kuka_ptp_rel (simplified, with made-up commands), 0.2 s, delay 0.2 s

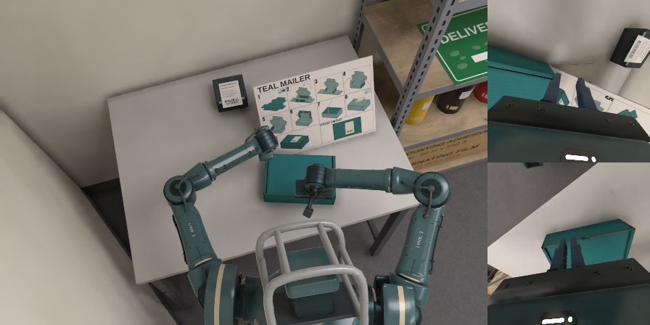R joints 115 16 -111 106 -75 70 -98, 407 -14 940, 10 1 -100, -2 100 1, 9. L joints 92 30 -93 85 67 -80 -19, 603 160 922, 42 12 -90, 88 21 43, 30. Torso joints 337. Base. Camera -157 45 2324, 44 11 -89, 9 -99 -8

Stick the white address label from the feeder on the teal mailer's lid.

R: PTP_REL {A1 -0.05, A2 -0.05, A3 -0.03, A4 0.02, A5 -0.07, A6 -0.04, A7 0.07}
R: GRIP(9.5)
L: PTP_REL {A1 -2.12, A2 -0.13, A3 -3.13, A4 -4.57, A5 -16.25, A6 6.93, A7 7.73}
